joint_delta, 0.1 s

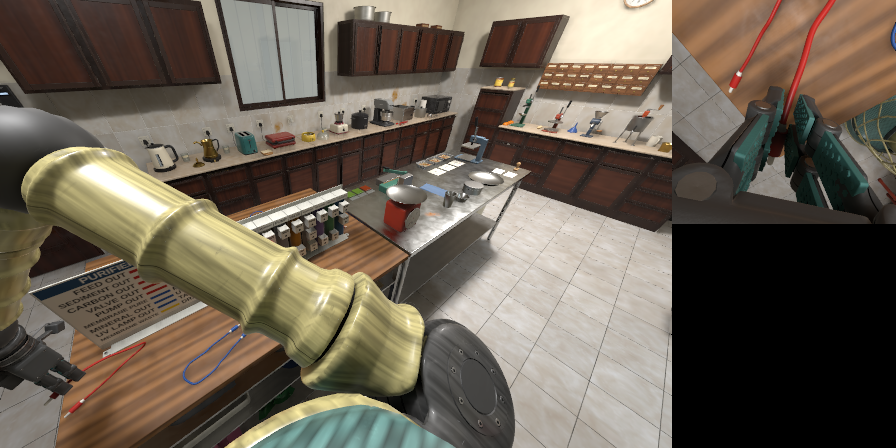R joints 120 -15 26 79 -23 -43 -70, 785 157 189, 1 0 -100, -92 -40 0, 13. Torso joints 824. Base. Head -54 36. Camera 102 -70 845, 48 -65 -59, -81 -59 0

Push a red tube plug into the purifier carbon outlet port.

R525511509512503486496487 B500500500
